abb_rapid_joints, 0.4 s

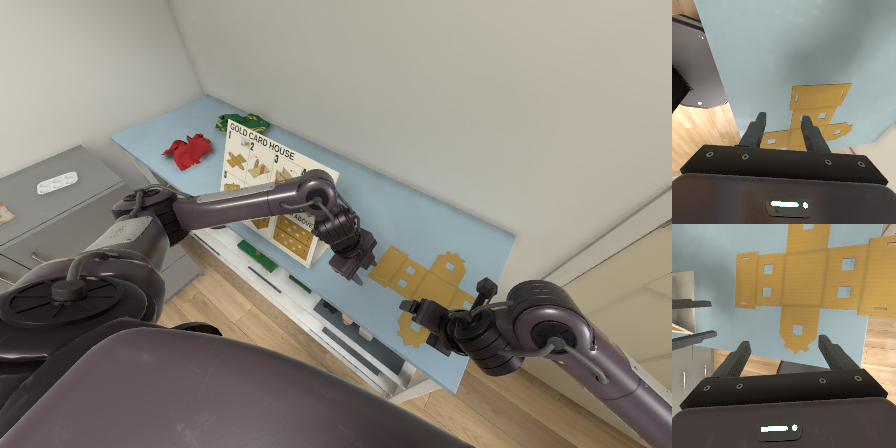R joints 39 42 -59 130 -83 -49 -18, 369 -68 912, 36 24 -90, -5 -96 -28, 98. L joints 50 48 -64 112 -71 -22 33, 434 95 889, 15 -34 -93, 94 -24 24, 50. Torso joints 766. Base. Camera 124 32 1471, 56 26 -78, 42 -91 0
T_ROB_R: MoveAbsJ [38.5,42.3,-58.9,130.3,-83.4,-49.1,-17.9], vmax, fine, tool0;
T_ROB_R: g_MoveTo 98.0;
T_ROB_L: MoveAbsJ [49.5,47.7,-63.9,112.0,-71.3,-22.1,33.3], vmax, fine, tool0;
T_ROB_L: g_MoveTo 50.1;
Set_torso [766.5];
Set_base [0.0,0.0,0.0];

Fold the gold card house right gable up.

T_ROB_R: MoveAbsJ [65.9,33.4,-89.2,122.7,-84.1,-41.7,9.8], vmax, fine, tool0;
T_ROB_L: MoveAbsJ [48.2,41.3,-63.9,105.7,-69.1,-24.0,43.5], vmax, fine, tool0;
Set_torso [765.7];
Set_base [0.1,0.0,0.0];
